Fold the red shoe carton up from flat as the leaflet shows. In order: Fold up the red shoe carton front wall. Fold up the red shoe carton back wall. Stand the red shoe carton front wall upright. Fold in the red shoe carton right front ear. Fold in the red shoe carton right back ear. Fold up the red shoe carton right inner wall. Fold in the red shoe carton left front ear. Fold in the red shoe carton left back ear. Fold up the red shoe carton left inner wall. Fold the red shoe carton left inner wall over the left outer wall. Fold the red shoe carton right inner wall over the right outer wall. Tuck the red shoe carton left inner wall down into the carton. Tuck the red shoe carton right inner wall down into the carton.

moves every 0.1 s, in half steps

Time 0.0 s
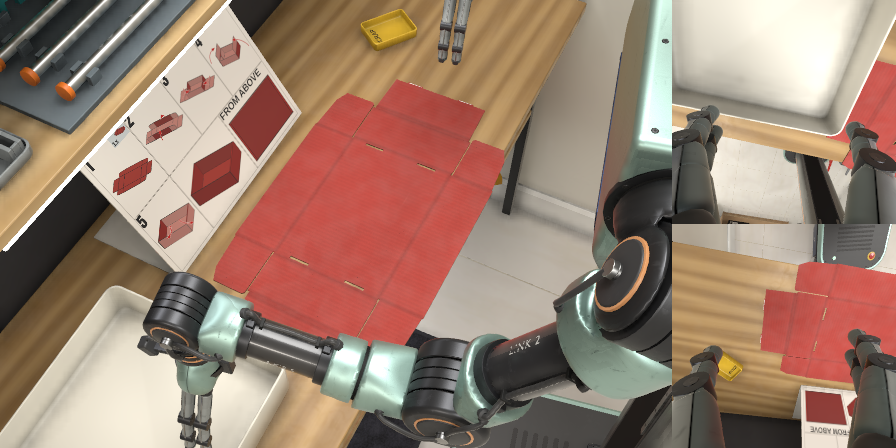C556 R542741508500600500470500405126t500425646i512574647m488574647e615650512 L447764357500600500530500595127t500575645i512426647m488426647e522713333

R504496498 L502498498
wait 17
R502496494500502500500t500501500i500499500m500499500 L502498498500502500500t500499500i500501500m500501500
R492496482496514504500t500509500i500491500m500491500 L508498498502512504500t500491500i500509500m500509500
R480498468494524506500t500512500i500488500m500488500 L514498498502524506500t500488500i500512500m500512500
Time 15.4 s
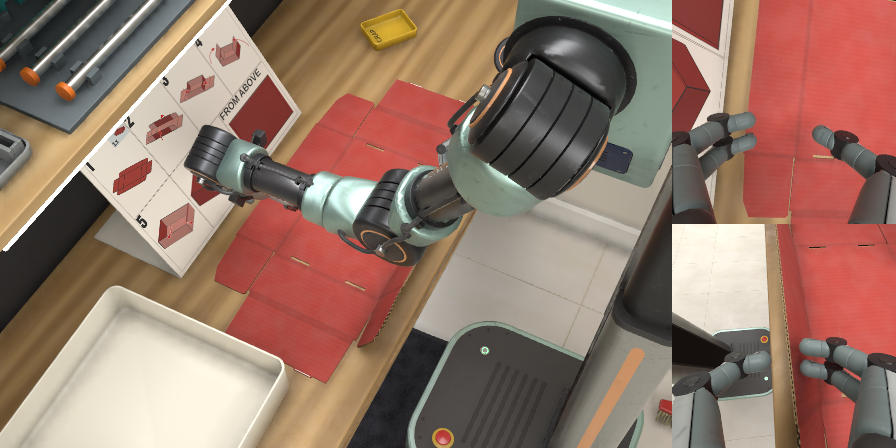C556 R544788457462575446415495553026t500479629i512522630m488522630e631714454 L458784453523593529589492456054t500536634i512466634m488466634e510713393

R530530482t500505497i500495498m500495498 L464484490470500504500t500498503i500504499m500503499
R528534484t500504498i500497499m500496499 L466484490472500504500t500499499i500499500m500499500
R526538486t500496502i500502501m500501501 L478488492482500502500i500499500
R520538488i500503502m500502503 L496496494
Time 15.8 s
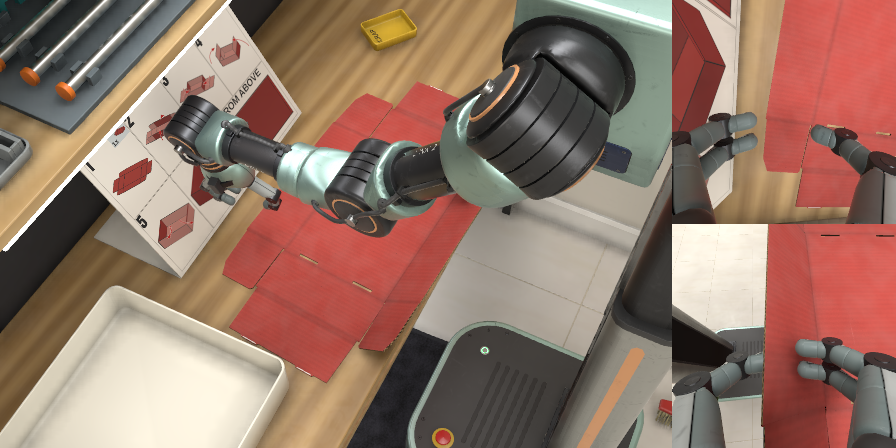C556 R549795454461575446415494553022t500480628i512519629m488521628e633713452 L451781450521597512590486458052t500535634i512466634m488466633e502707399

R514530492t500497502 L518506488
Rm500501506 L532512482
Rt500503498 L540514480
Rt500504497m500501507 L536512482
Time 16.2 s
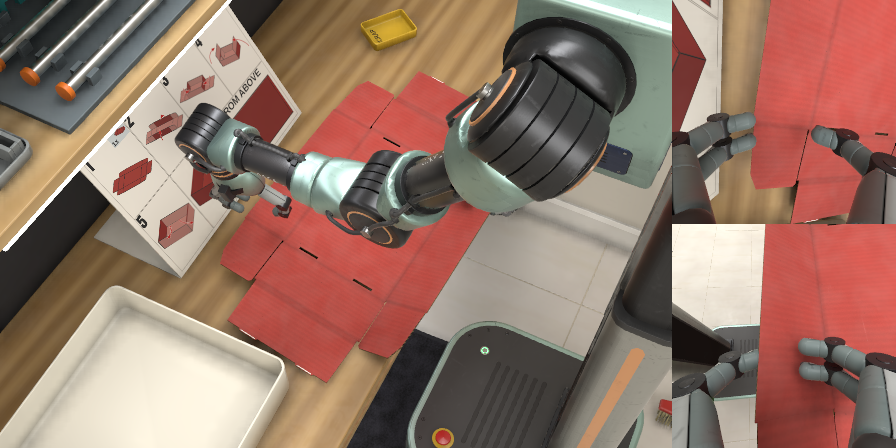C556 R550797454460575447415492552031t500473632i512521630m488521626e633713452 L456783447521597512590486458053t500535633i512466634m488465634e508711396

Rt500505496m500501508 L524508488
R508510496496502494500t500506496m500502509
Rt500507495
Rt500508495m500502510
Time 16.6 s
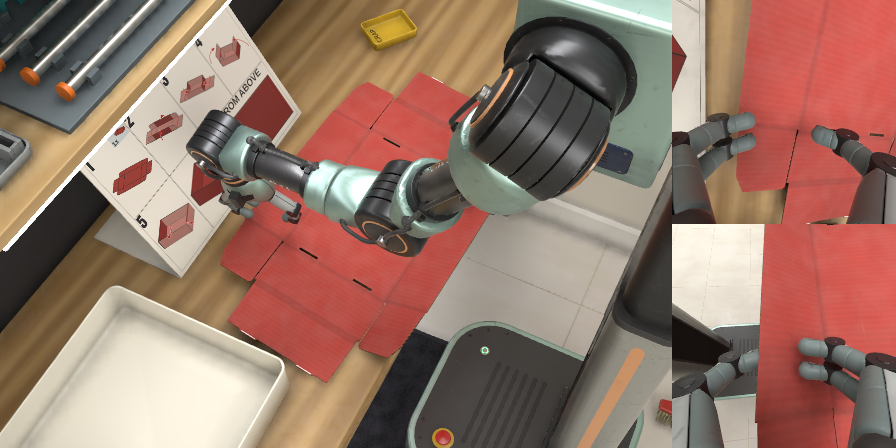C556 R550797454460576448415491552030t500473632i512521630m488521627e633713451 L459785446521597512590486458053t500535633i512466634m488465634e512713395

Rt500508494m500503510
Rt500509494m500503511
Rt500509493 L502498500
Rt500510492m500504511 L504498500
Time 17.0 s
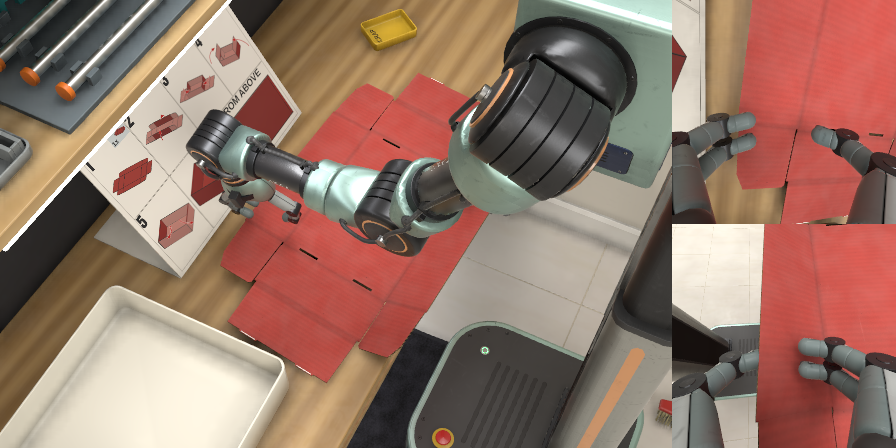C556 R550797454460576449415491553030t500474632i512521630m488521628e633712451 L459785446521597512590486458053t500535633i512466634m488465634e511713395

Rt500510492m500504511
Rt500511492m500504512
Rt500511492
Rt500511491 L500498500
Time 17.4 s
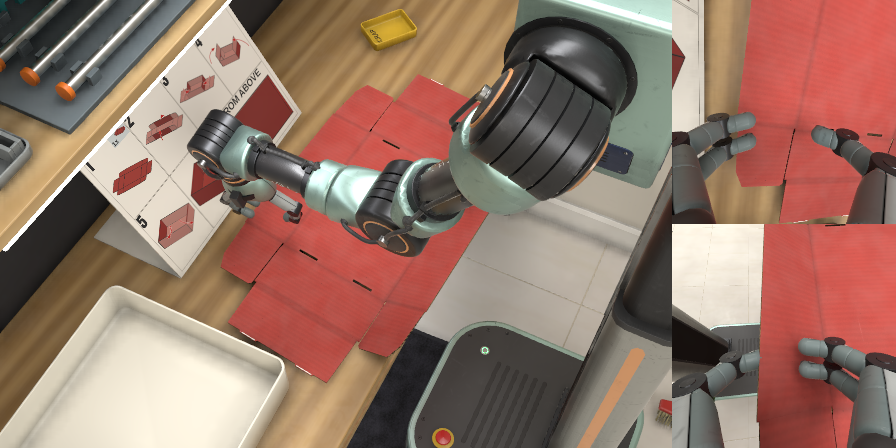C556 R550797454459576449416490553029t500475631i512521630m488521628e634712451 L460785446521597512590486458053t500535633i512466634m488465634e512713395

R502502498
R492480504t500512490
R482458508 L500508500
R476440512m500500504 L498524500
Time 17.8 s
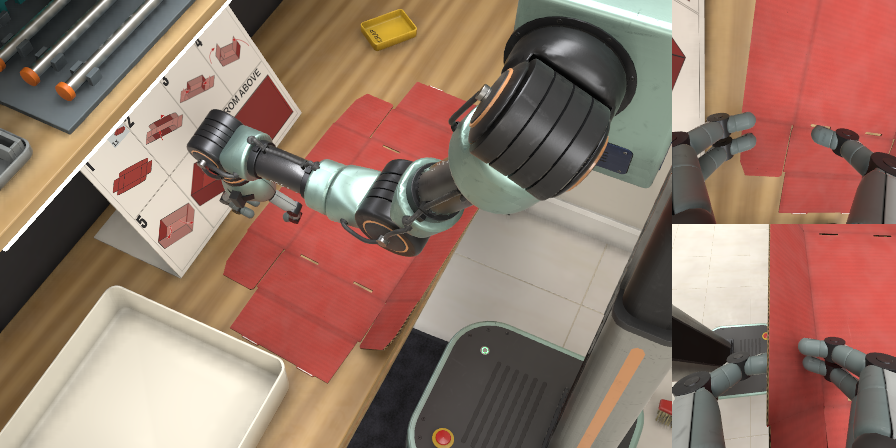C556 R548792455461576448416493553022t500485623i512521630m488526639e634713451 L460785446521597512590486458053t500535633i512466634m488465634e512713395

R464434514496502500500t500500502i500497499m500508500 L496538502
R452444512498504504500t500500504i500493497m500502497 L496542502
R434460512500508510500t500504502i500489495m500495495 L496530500
R418476512504512516500t500505499m500492494 L498514498
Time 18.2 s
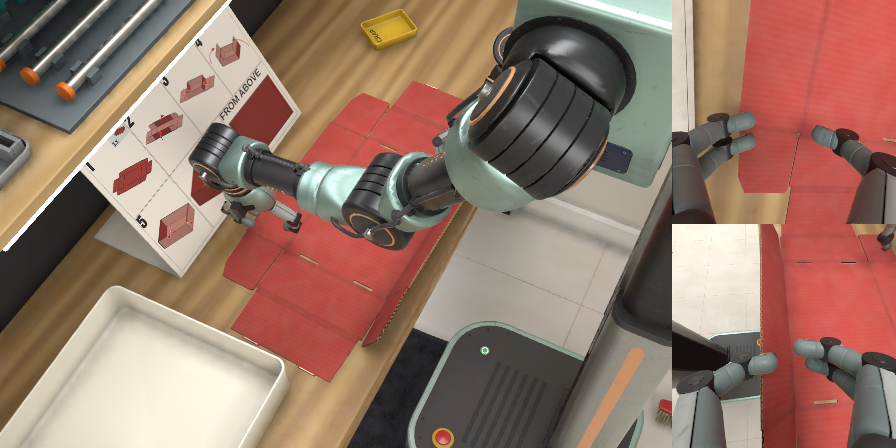C556 R538781458457574449417491556018t500486625i512515628m488527637e630714451 L459793446521597511590485458053t500535633i512466634m488465634e507711396

R412494516504514516500t500491504i500506502m500507496
R418514522502510510500i500509504m500502496 L502500498
R430532526502506506500t500491504i500508504m500496497
R448548526t500496502i500504502m500493498
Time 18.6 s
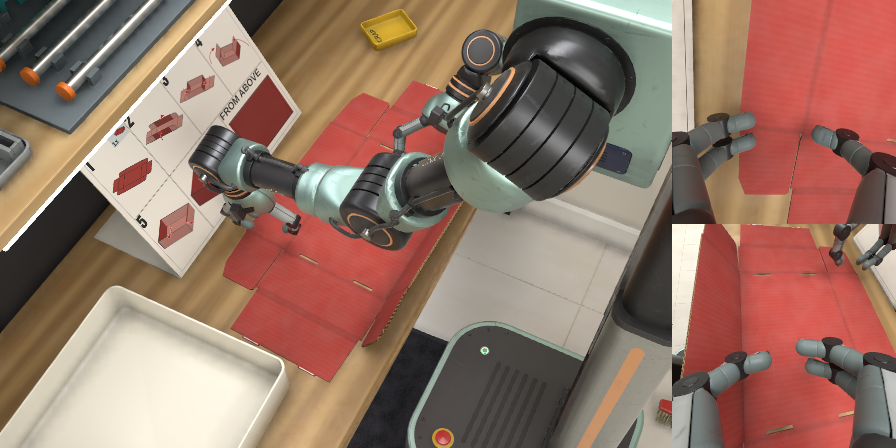C556 R520783463448571453423483561026t500479629i512519630m488526632e617719452 L458794446521597512590486458053t500535633i512466634m488465634e507710396

R466558518m500495499
R484564510
R498560502
R502548500
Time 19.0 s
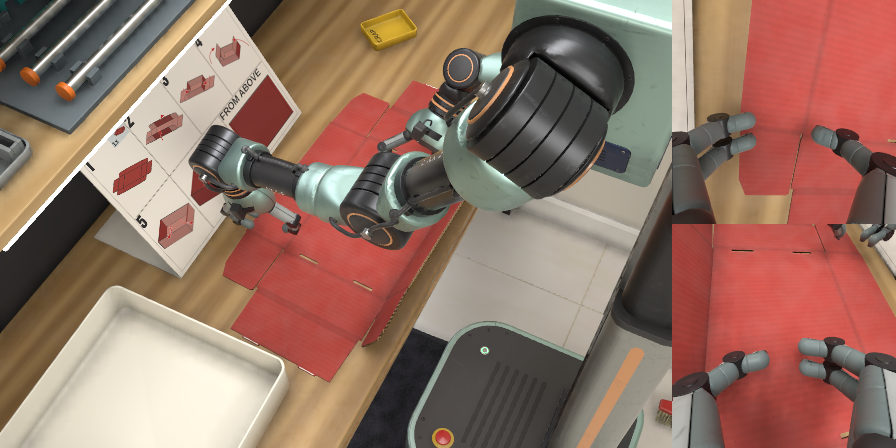C556 R515796466447571453423483561026t500478630i512521631m488522631e610722458 L458794446521597512590486458053t500535633i512466634m488465634e507711396

R502538498
R502536500
R502528500
hold
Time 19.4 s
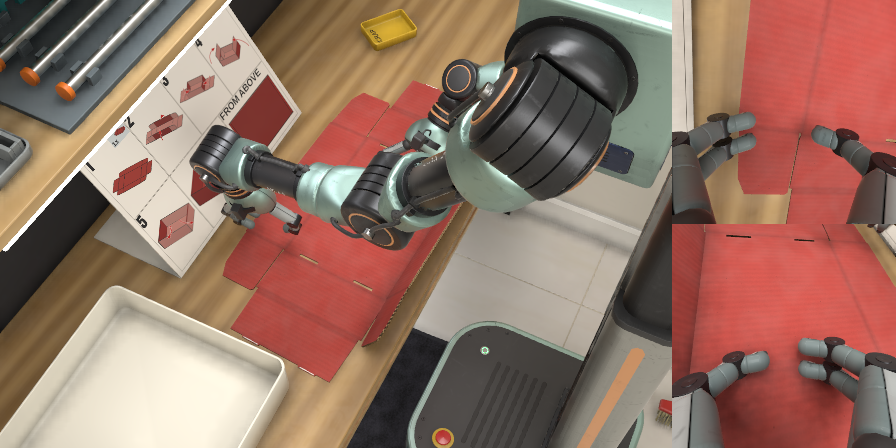C556 R514801465446571454423482562025t500478628i512521631m488521628e607722459 L459794446521597512590486458053t500535633i512466634m488465634e507710396

R508526500
Rm500500503
Rt500499502m500500504
hold
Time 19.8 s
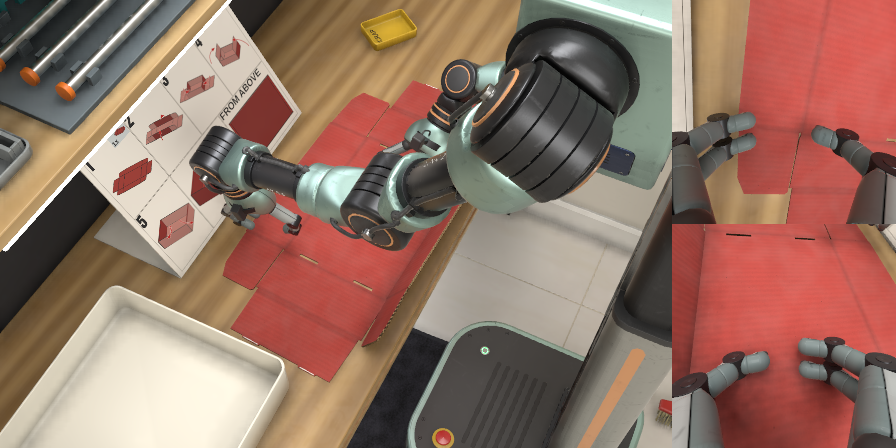C556 R514801465447571454423483562026t500478628i512521631m488521628e607722459 L459794446521597512590486458053t500535633i512466634m488465634e507710396

Rt500499503m500501505
R508526500 L498500504
Rm500501505 L496502506
Rt500499504m500502506
L498500504
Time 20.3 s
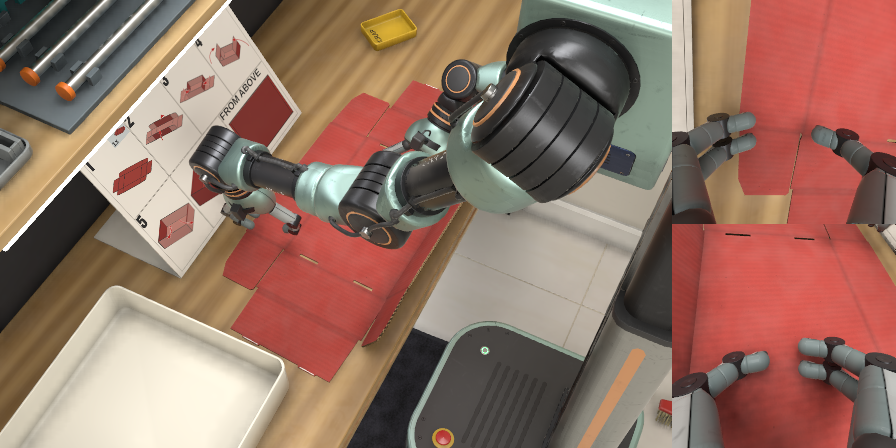C556 R514801465447571454423482562025t500478628i512521631m488521629e607722459 L458794446521597512590486458053t500535633i512466634m488465634e506710397

hold
R506522500 L498496504
R506498500m500503506 L494476512500502500500
R508470498t500498503 L490454522500504500500
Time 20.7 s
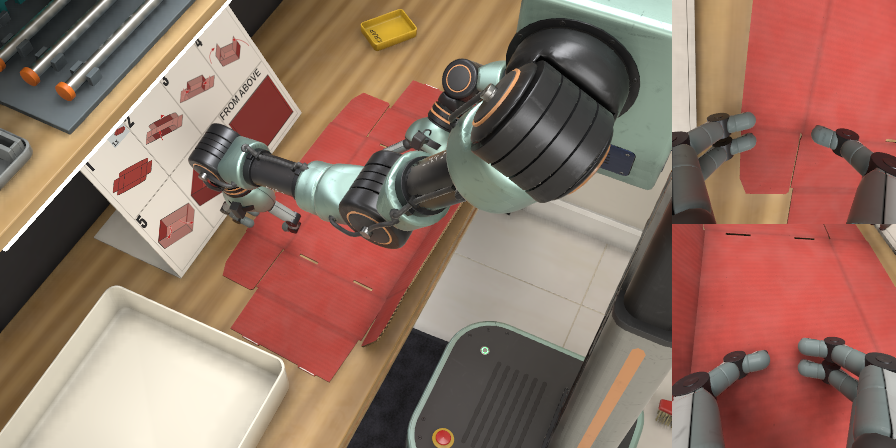C556 R515800466447572455423483562026t500478631i512521631m488521631e608722459 L458792447521597512589486458053t500535633i512466634m488465634e507710397

R520440494498502500500t500499501 L490440526500506500500
R534420488498506502500t500500498m500499498 L496442522498506500500
R556420476m500498496 L500460512
R568430466498504500500t500501498m500498496
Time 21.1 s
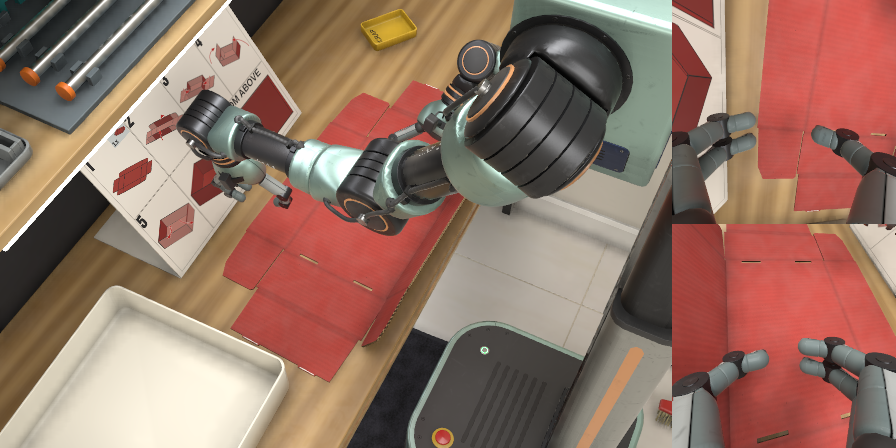C556 R521786464446572455425483564027t500477631i512521631m488522633e619719452 L456782452521597510588485455053t500535633i512466634m488465634e507708400

R576448464498500498500 L502498498
R578468470498494494500
R580486480496488488500
R580500488494486484500
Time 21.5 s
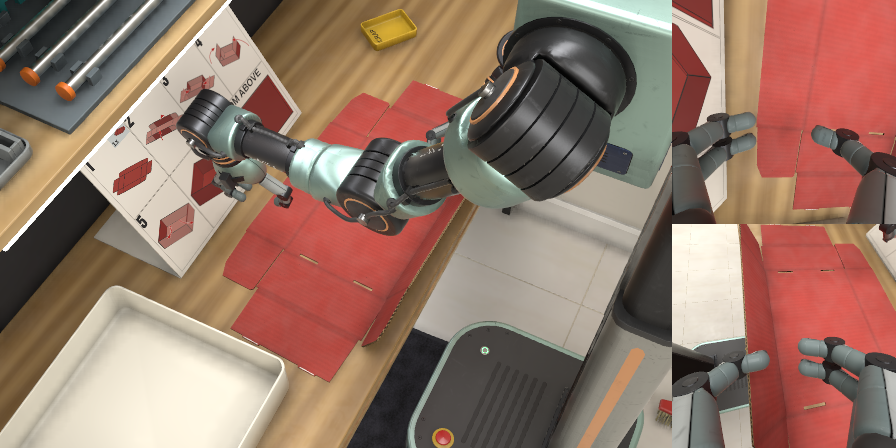C556 R538779457451573453422488561026t500478630i512521631m488521631e632712448 L456781452522597510588485455053t500535633i512466634m488465634e506708400

R562518492496488486500
R540530496498492492500
R520538494498496496500
R514540492
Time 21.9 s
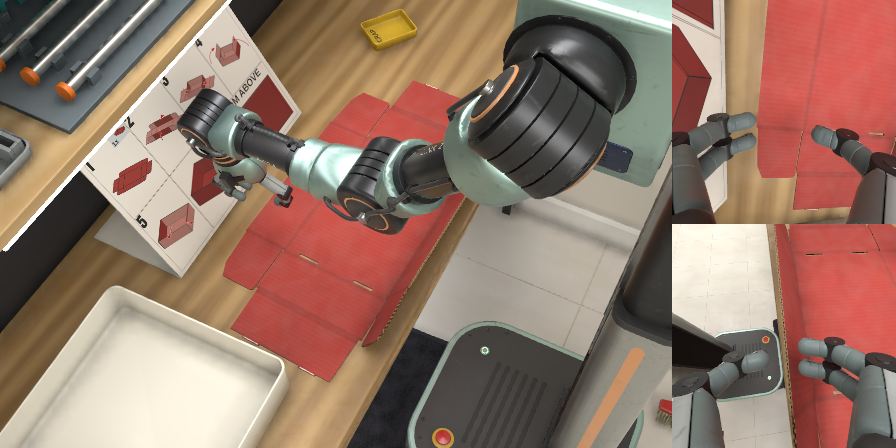C556 R547784456459575448418495557026t500478630i512521631m488521631e636711451 L456781452521597510588485455053t500535633i512466634m488465634e506708400

R518536488
R526532484
R530532482
R526532484
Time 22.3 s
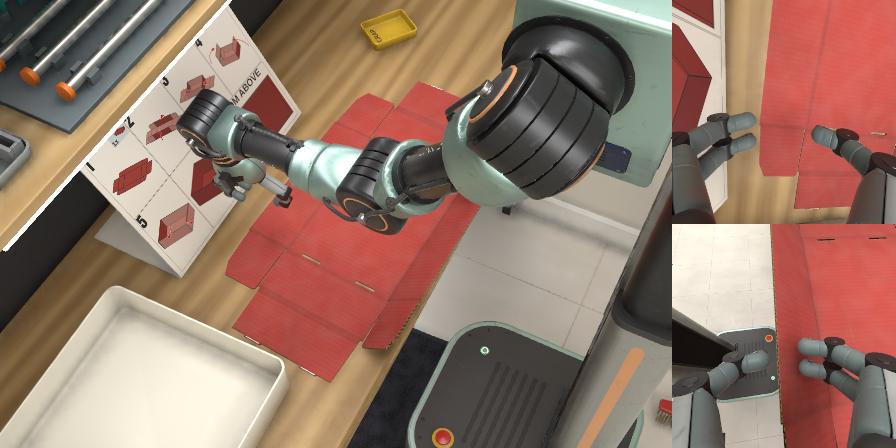C556 R552792453460575448418495556026t500478630i512521631m488522631e637710450 L456782452522597510588485455053t500535633i512466634m488465634e506708400

R520534486
R518536488
R510522494m500499500
R504508498m500498500
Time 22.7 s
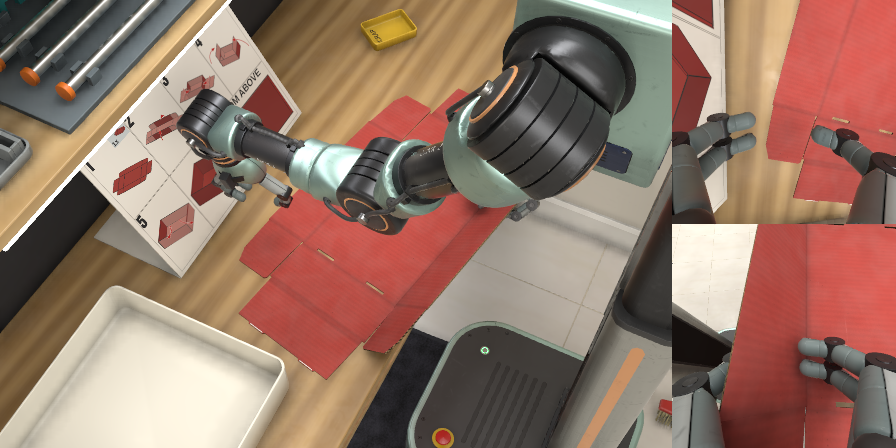C556 R555798451460575448418495556026t500478630i512521631m488522631e637710450 L456782452522597510588485455053t500535633i512466634m488465634e506708400

Rm500498500
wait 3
L502498498
Rm500498500 L504496496
hold
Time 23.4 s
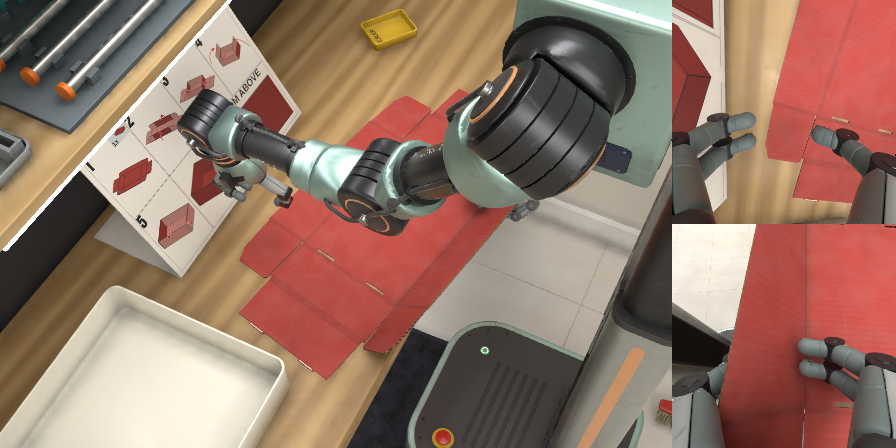C556 R555798451460575448418495557026t500478630i512521631m488522631e637710450 L456781452521597510588485455053t500535633i512466634m488465634e507708400

hold
Rm500497500
hold
R502498496504500506500t500500499
R502492492512502518500
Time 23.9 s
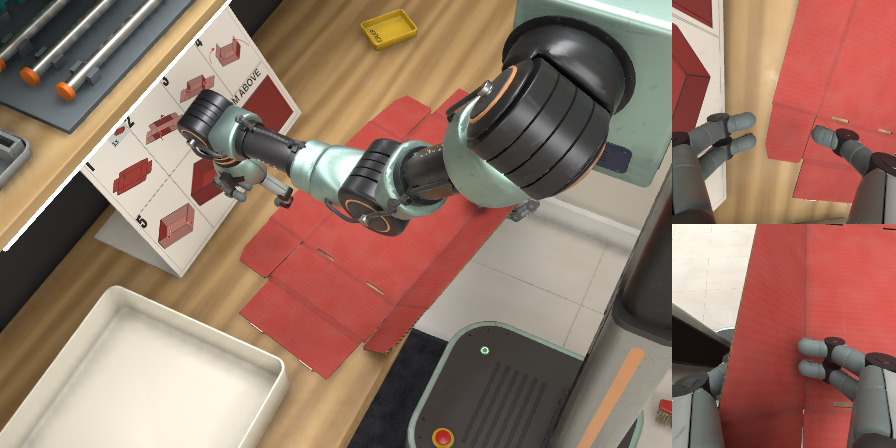C556 R555798451457575450418491556026t500478629i512521631m488521631e637710449 L456781452522597510588485455053t500535633i512466634m488465634e507708400

R500484488518506526500m500498499
R498482488522508532500
R498482488524506532500t500500501m500501500
R498482488522506532500
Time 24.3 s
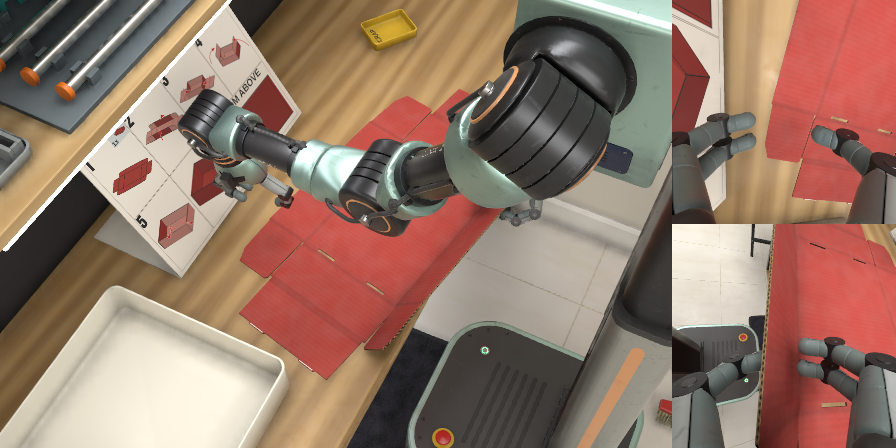C556 R554795449439571464425465556025t500478629i512521631m488520630e642703441 L457781452522597510588485455053t500535633i512466634m488465634e507708400

R498482488522506532500
R498484488522508532500m500501500
R500488492518506526500m500501500
R502494496510502514500
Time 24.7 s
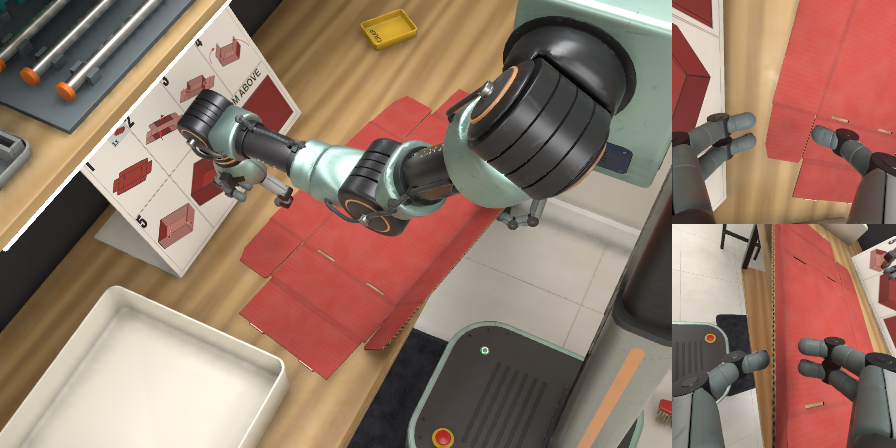C556 R553792448425561476437443553026t500478630i512521631m488521631e644698435 L456781452522597510588485455053t500535633i512466634m488465634e507708400

R502498498504500504500
hold
hold
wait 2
R502496498
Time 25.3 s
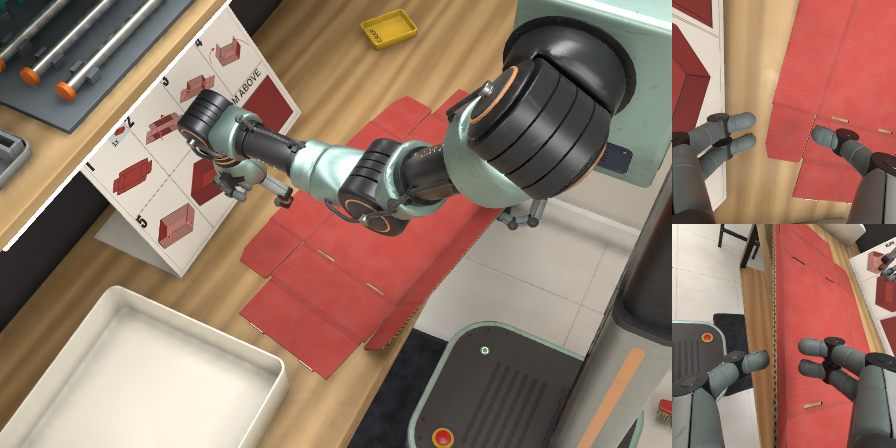C556 R553792448424561476437443553026t500478630i512521631m488521631e644698435 L456781452522597510588485455053t500535633i512466634m488465634e507708400

hold
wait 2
Rt500505500i500495500m500495500
hold
Rt500505500i500495500m500495500
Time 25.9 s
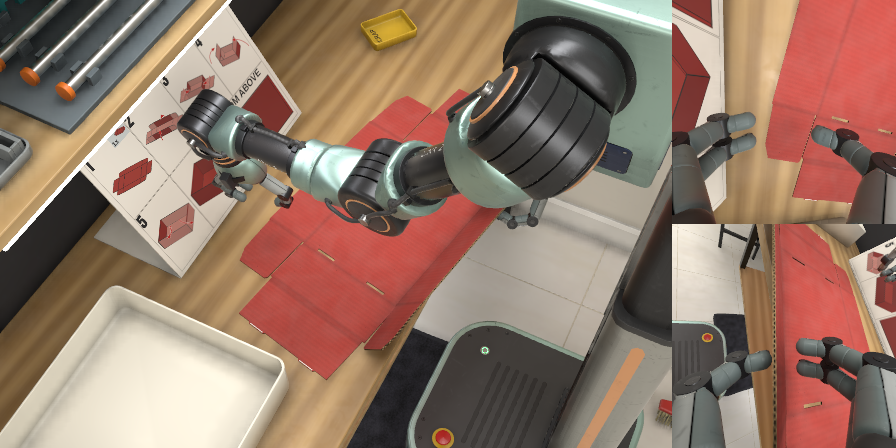C556 R553791448424561476437443553020t500481630i512518631m488518631e645698434 L456781452522597510588485455053t500535633i512466634m488465634e507708400

Rt500503500i500495500m500495500
Rt500503500i500495500m500495500
Rt500503500i500495500m500495500
Rt500504500i500495500m500495500
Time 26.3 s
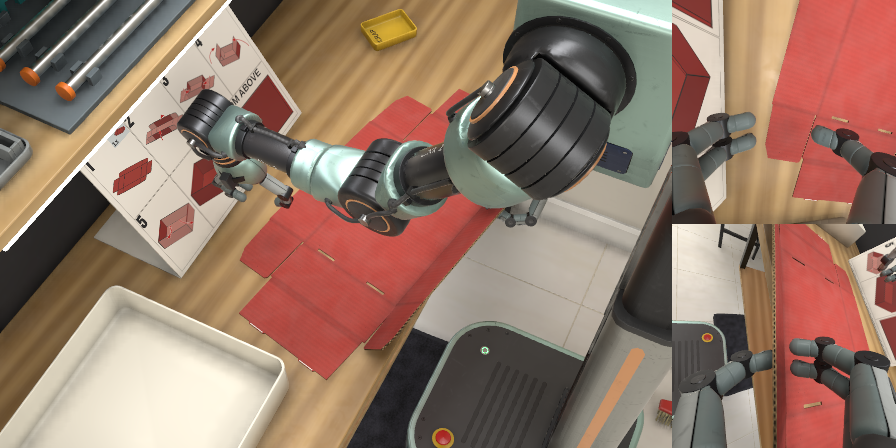C556 R553791448424561476437443553010t500485630i512512631m488512631e645698434 L456781452522597510588485455053t500535633i512466634m488465634e507708400

Rt500504500i500495500m500495500
Rt500504500i500495500m500495500
Rt500504499i500495500m500495500
Rt500505499i500496500m500496500
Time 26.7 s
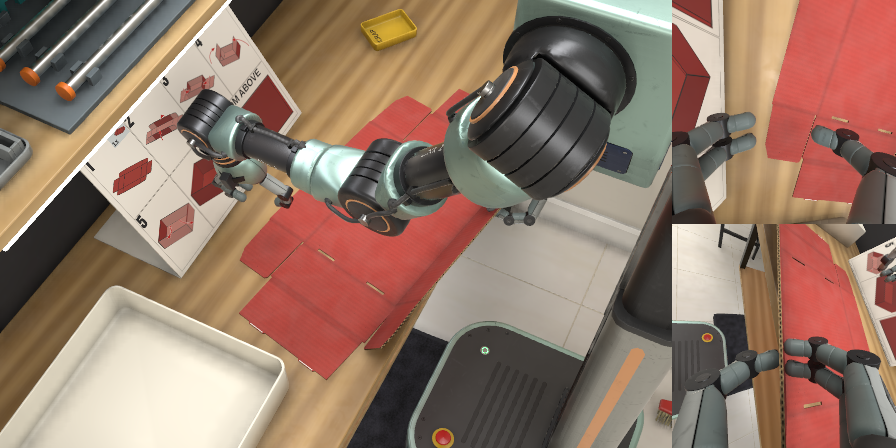C556 R553791448424561476437443553001t500489630i512507631m488507631e645698434 L456781452522597510588485455053t500535633i512466634m488465634e507708400

Rt500502498i500498499m500499499
Rt500507495i500494496m500495496
Rt500512491i500490493m500490493
Rt500513490i500489492m500489493
Rt500514491i500488493m500489494
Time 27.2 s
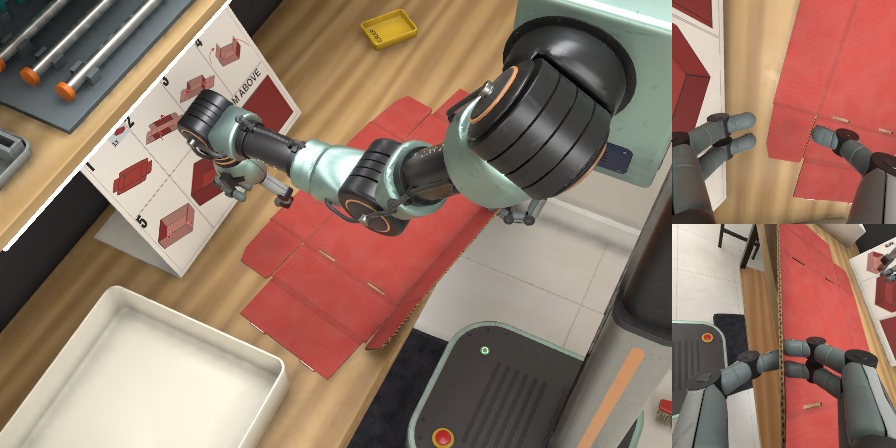C556 R553791448424561476437443553000t500491629i512506630m488506630e645698435 L456781452522597510588485455053t500535633i512466634m488465634e507708400

hold
hold
Rm500489493
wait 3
L508500492504500500500
L524502478508498496500
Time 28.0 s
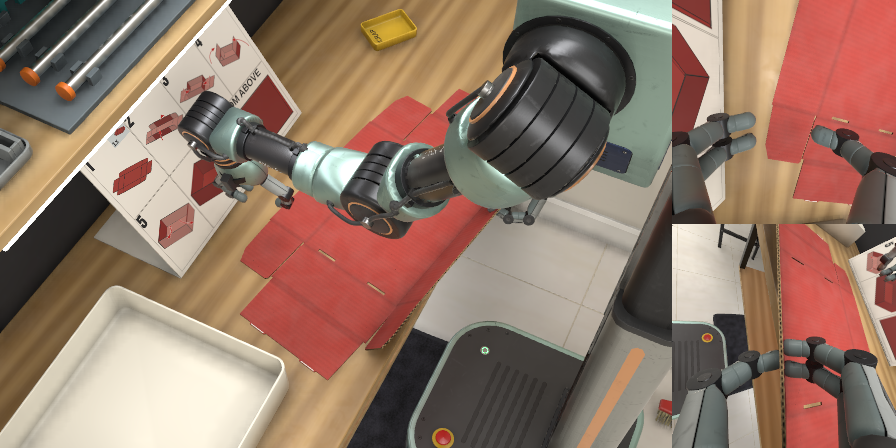C556 R553791448424561476437443553000t500491629i512506630m488506630e645698434 L457782451522597512588486455053t500535633i512466634m488465634e508709399

R504498498500498500500 L538504466512496494500
R508498498500492500500 L544502462514496494500
R512500500502488500500 L544502462514498494500
R512500502502488502500 L542502464512498494500
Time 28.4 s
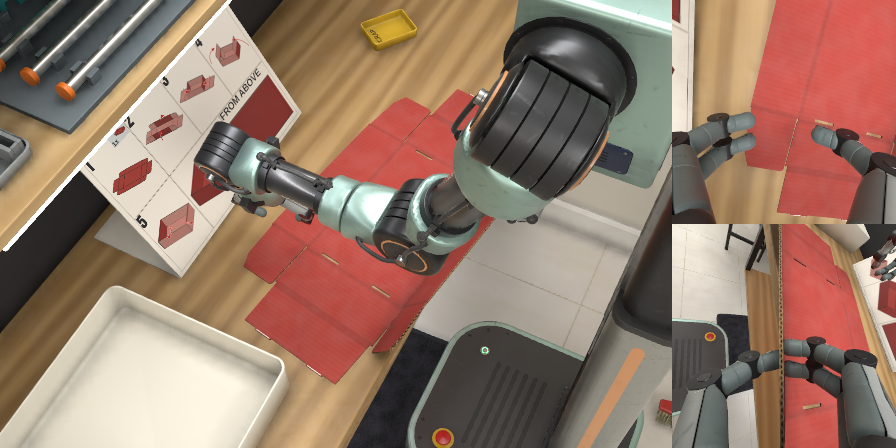C556 R555791448426561473435442549000t500491629i512506631m488505630e646698436 L466782443526594522588486455053t500535633i512466634m488465634e517717390

R512500502500488502500 L534502470510498496500
R512500500500486500500 L520502484
R512498500502486500500t500513491i500487491
R510498500502486502500 L500498500500500498500
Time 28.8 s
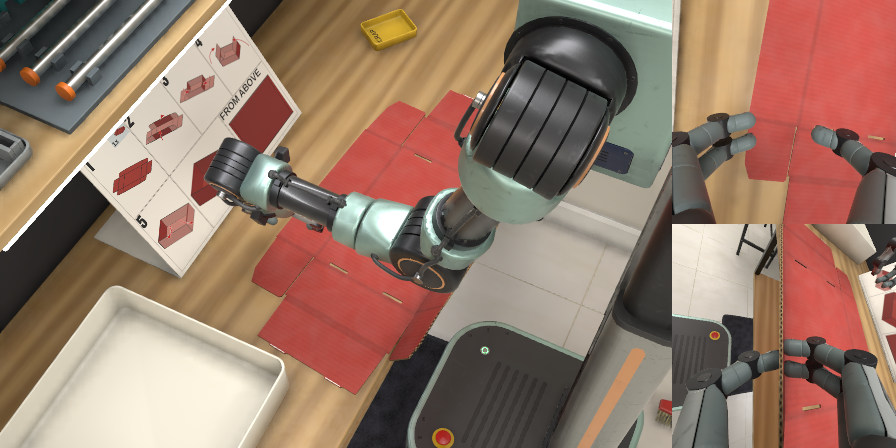C556 R557791448428560466431441542000t500491629i512506631m488505630e647699440 L470783440527593525589487455053t500535633i512466634m488465634e522719385

R508500500500490502500
R504500500500494500500
hold
hold
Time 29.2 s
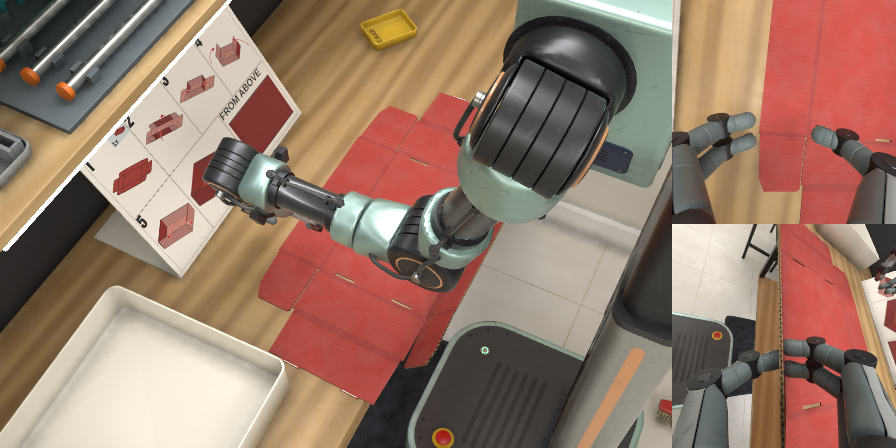C556 R558791448429560463430441540000t500491629i512506631m488506630e648699442 L470783441527593525588486456053t500535633i512466634m488465634e521719385

R504504498504500506500
R504508496506500510500
R506512496506500512500
R506514496506500512500 L500500500
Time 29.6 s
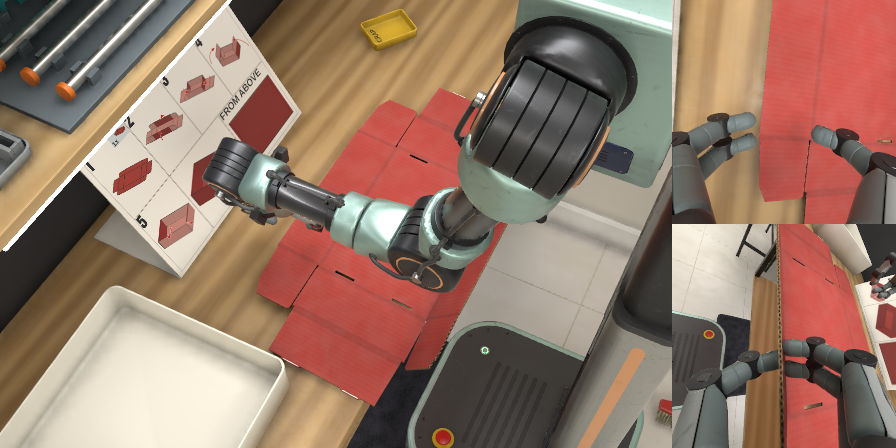C556 R558793447425556465434435538000t500491629i512506630m488506630e647700442 L470783440527593525588486456053t500535633i512466634m488465634e521719385

R504514496508500512500
R504514498508500512500
R504514496508500512500
R504514498506500510500
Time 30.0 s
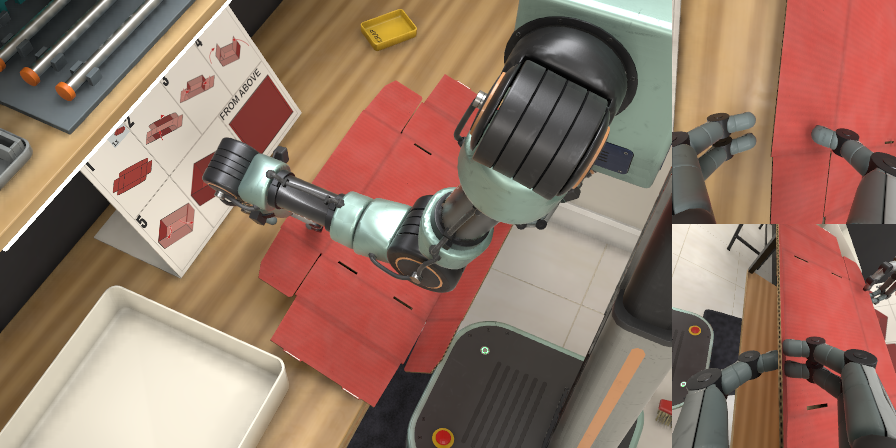C556 R559796447420551469440427534000t500491629i512506630m488506630e646701443 L470783441527593525588486456053t500535633i512466634m488465634e521719385

R504508498504500506500
hold
hold
hold
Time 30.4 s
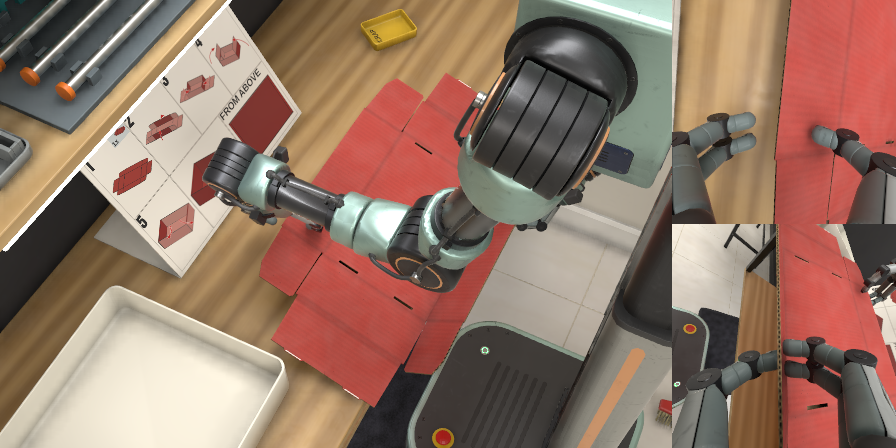C556 R560796447419550469442425533000t500491629i512506630m488506630e646701443 L470783440527593525588486456053t500535633i512466634m488465634e521719385

L518506490
L534512482t500501500
L542514478
L538512478
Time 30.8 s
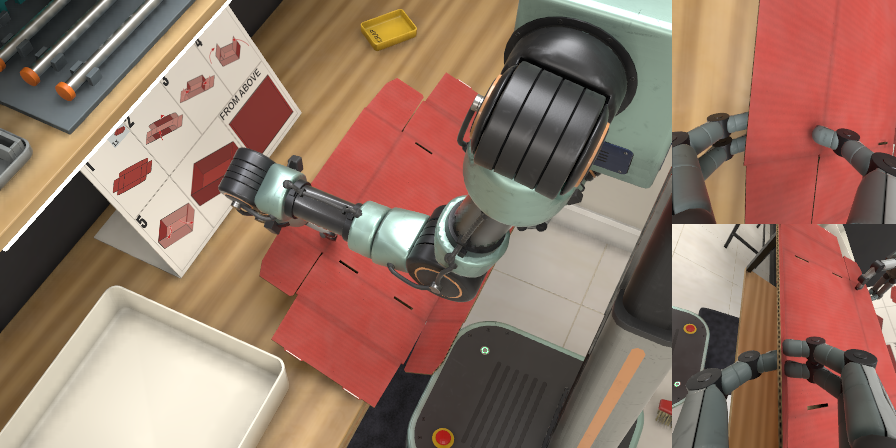C556 R560796447419550469442425532000t500491629i512506630m488506630e646701443 L476785437527593525589486456054t500536633i512466634m488465634e527721383

L524508486
L508504496
R498494500496500496500 L496506502
R498484502494500492500 L492512504
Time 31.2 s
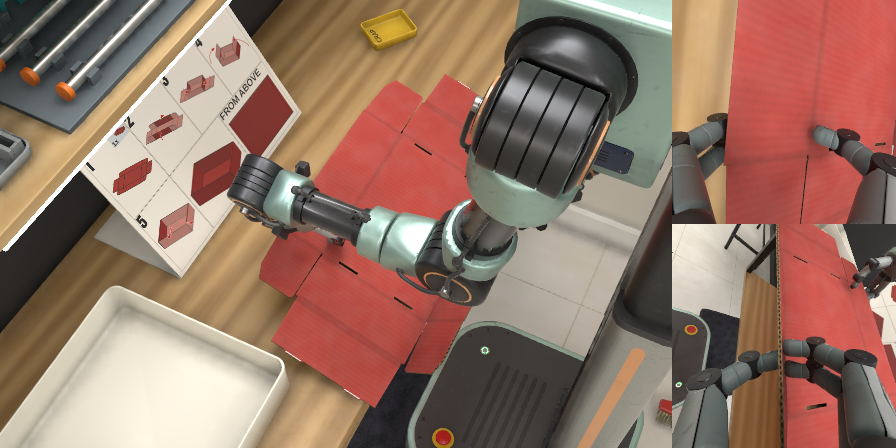C556 R559795447420550469441427534000t500491629i512506630m488506630e646701443 L478787436527593525588486456054t500536633i512466634m488465634e530722381

R498480500494500490500 L492514504
R494478502496500492500 L490514506
R478486512 L474512514
R460494524 L456510524
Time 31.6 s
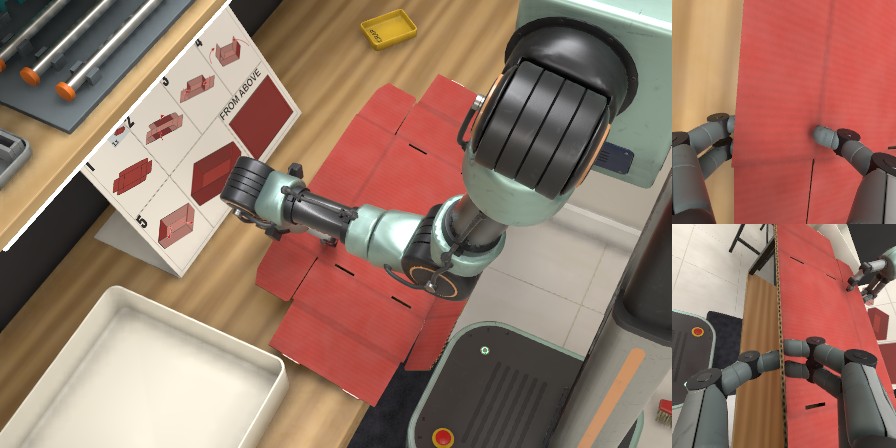C556 R556792448422553468438430535000t500491629i512506630m488506630e647700442 L474790438527593525588486456054t500536633i512466634m488465634e525721383

R448498530 L446510530498500502500
R446500530 L444510532t500499500
R446500530502500502500 L446510532
R452500526 L450508528500500502500
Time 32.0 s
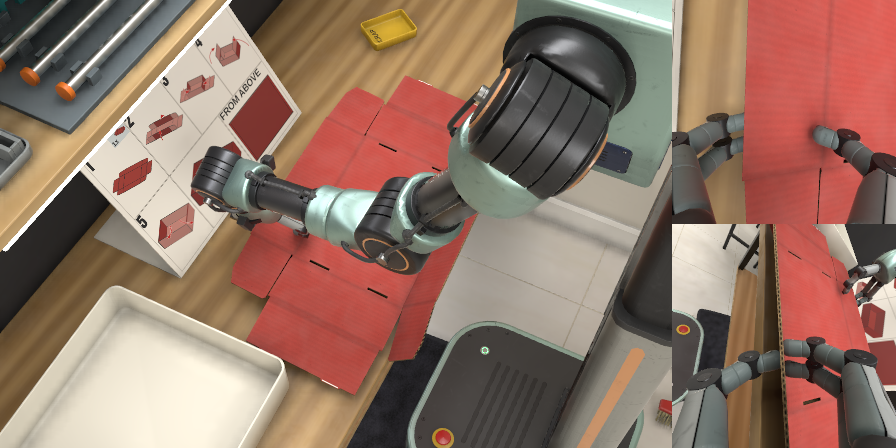C556 R545792455422553467438430535000t500491629i512506630m488506630e642706446 L462793445527593524588485456054t500536633i512465634m488465634e511715389

R470502516 L470504516
R490504504 L490502504i500501500
L502500498
R504502498
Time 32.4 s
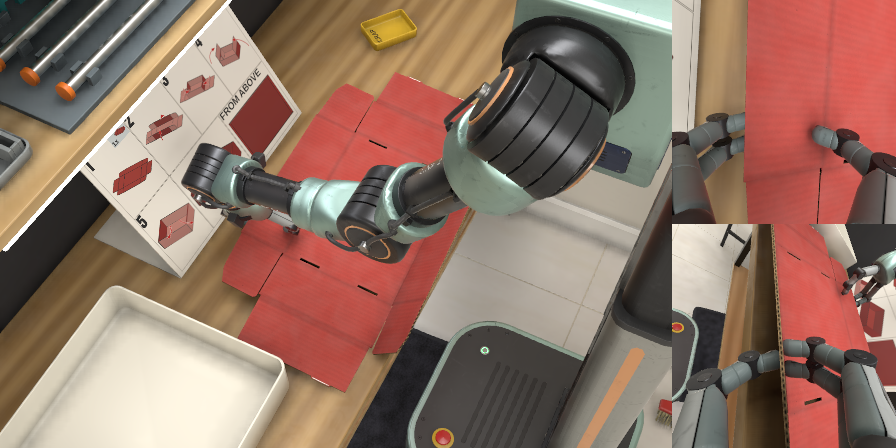C556 R542793456421553468438429535000t500491629i512505630m488506630e639708447 L459793447527593524589486456053t500535633i512465634m488465634e506712392

hold
hold
R500500500500504500500 L502498498496502494500i500502500
R500500500500506500500 L502494498494504488500
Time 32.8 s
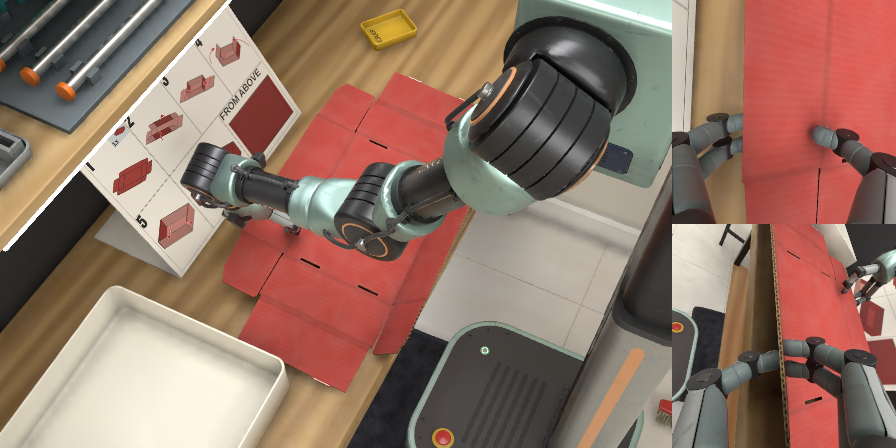C556 R542793456421553469439429535000t500491629i512505630m488506630e639708447 L459793446530593522588483455053t500535633i512465634m488465634e505711392

R500498500500506500500 L502494498496504490500
R500498500500506500500 L506498496
R502498498498508500500
R502498498498508500500 L508498496500500500500
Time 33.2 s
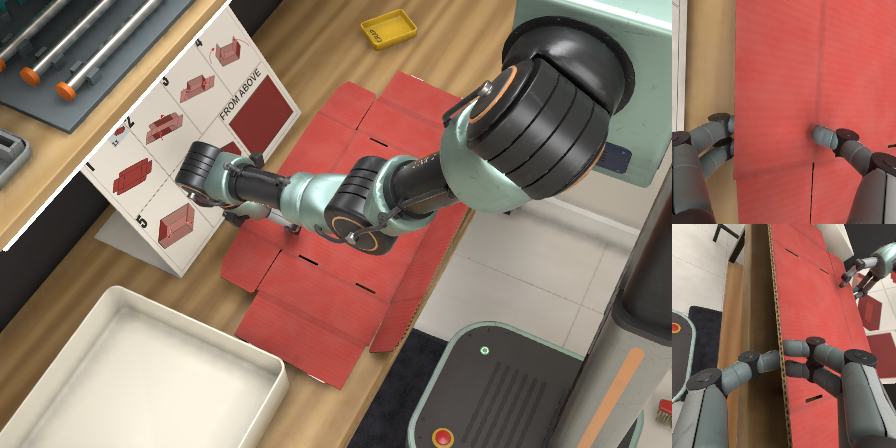C556 R542793457420553472440430539000t500491629i512505630m488506630e639707445 L460793446533592520586479454053t500535633i512466634m488465634e503709394

L506498496
hold
Li500500499
Rt500513492m500487492
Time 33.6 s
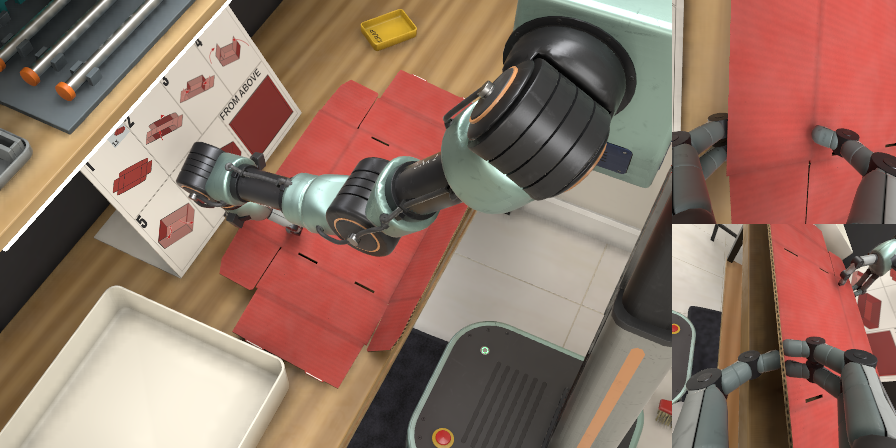C556 R542793457420553473441430539000t500491629i512505630m488506630e639707445 L460793446533592520586479454053t500535633i512466634m488465634e503709393

Rt500510494i500491494m500490494
Rt500503498i500497498m500496498
Rt500499500i500501500m500501500
Rt500498500i500502500m500502500
Rt500497500i500503500m500503500
Rt500496500i500504500m500504500
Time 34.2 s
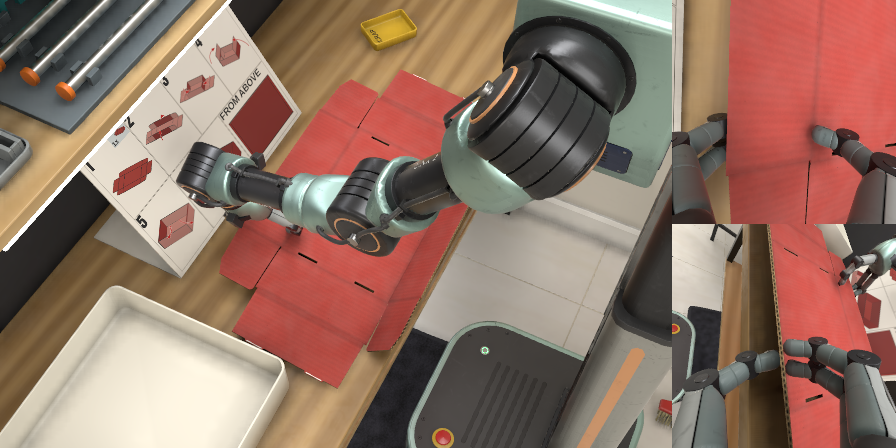C556 R542793457419553473441430539003t500488629i512508630m488509631e639707445 L460793446533592520586479454053t500535633i512466633m488465634e503709393

Rt500488500i500513500m500513500
Rt500490500 Li500500501
Li500499501
Ri500505501
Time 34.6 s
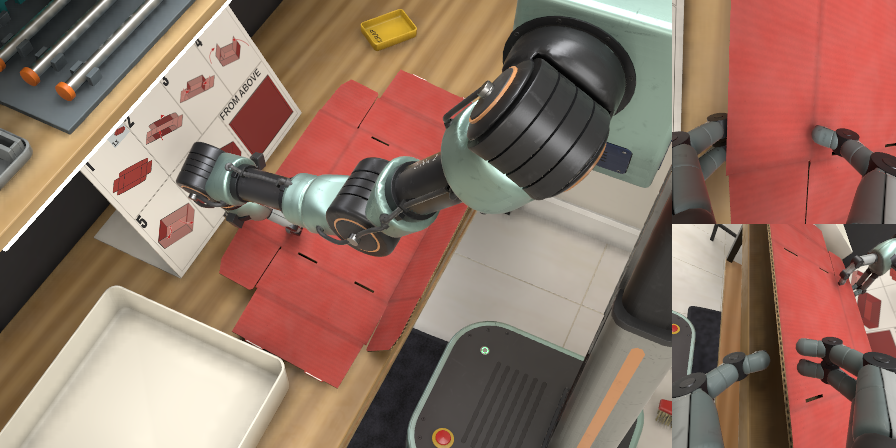C556 R542793457419553473441430539025t500478629i512519630m488520631e639707445 L460793445533592520586479454053t500535633i512465634m488465634e503709393

hold
Ri500501500
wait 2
R504496498
R516478492500496498500 Li500501499
R528458484498492496500
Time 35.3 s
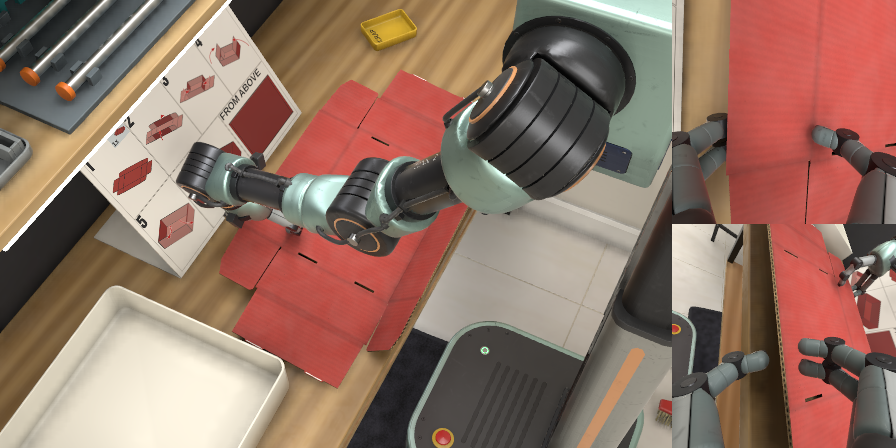C556 R543791456420553472440430539026t500477629i512521630m488521631e641705444 L460793446533592520586479454053t500535633i512465634m488465634e503710393

R532448480496492494500
R528452482492492490500
R508466488486498482500
R490480494480506476500
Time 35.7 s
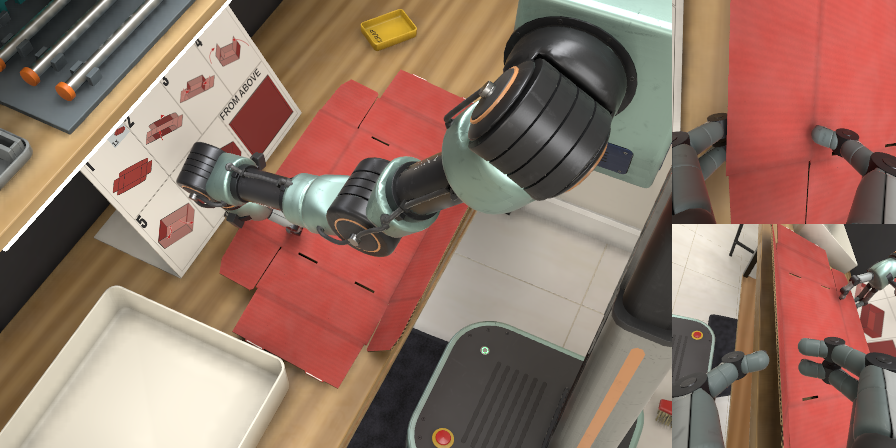C556 R548782452426558465432438540026t500477629i512521630m488521631e647700442 L461793445533592520586479454053t500535633i512466633m488465634e503709393

R480486498478508474500
R480488498478510472500
R480488498478510470500
R482488496478510470500
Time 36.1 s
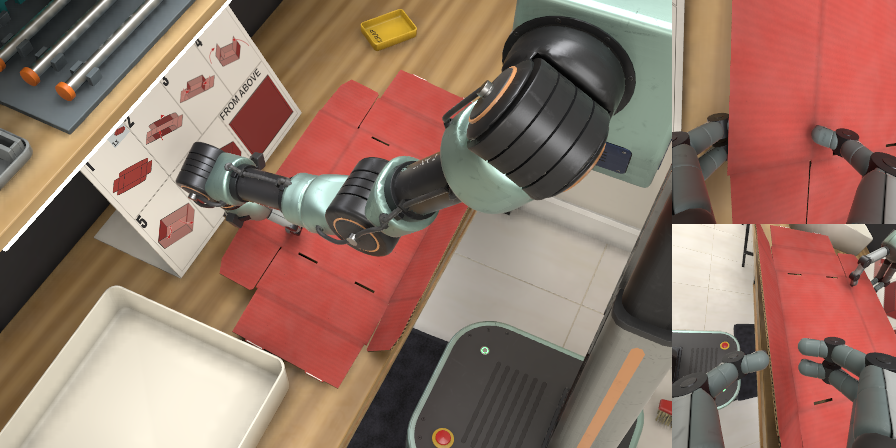C556 R544780452437566460425461553026t500477629i512521630m488521631e642703440 L460793446533592520586479454053t500535633i512466633m488465634e503709393

R482488498478508472500 Li500499501
R478492502480508474500
R454502518488506482500
R430514536
